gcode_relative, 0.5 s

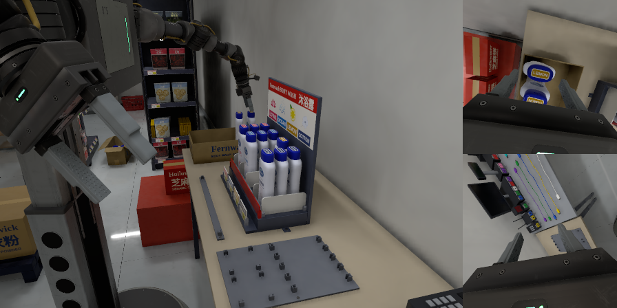R 311 -563 475, 63 -14 -77, -75 16 -64, 70. L 520 746 228, 26 6 -96, 20 -98 0, 82. Base. Camera 430 -843 607, -1 93 -38, 100 0 -1

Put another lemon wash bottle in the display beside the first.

T2 G91 G1 X6.6 Y1.3 Z-31.2 A0.0 B0.1 C-0.4 S82.0
